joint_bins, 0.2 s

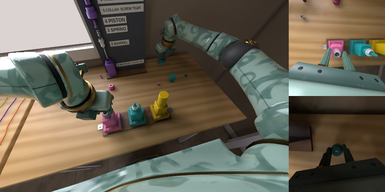R joints 91 33 -79 61 -131 96 -15, 666 -266 58, 19 5 -98, 24 -97 -1, 34. L joints 101 31 -82 139 124 -117 -47, 343 83 131, 20 -6 -98, -24 -97 1, 36. Torso joints 280. Base. Camera 160 -18 444, 55 -14 -82, -25 -97 0

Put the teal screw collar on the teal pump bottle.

134 144 127 182 123 144 158 57 135 130 134 125 141 126 124 82 128 128 128 128
